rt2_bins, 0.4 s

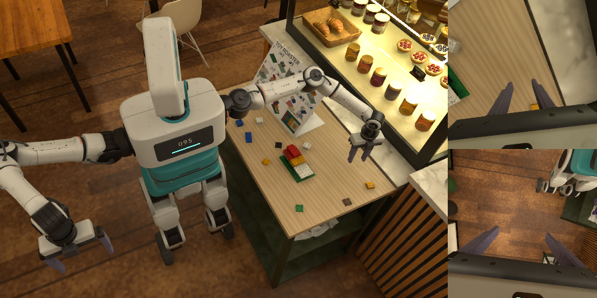R 365 -392 1150, 0 0 -100, 0 100 0, 128. L 254 739 847, 0 0 -100, 28 96 0, 52. Base. Camera 862 -156 2146, -56 23 -80, 40 92 -2

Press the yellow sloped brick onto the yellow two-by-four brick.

0 128 128 128 128 128 128 0 128 128 128 128 128 128 152 204 128 128
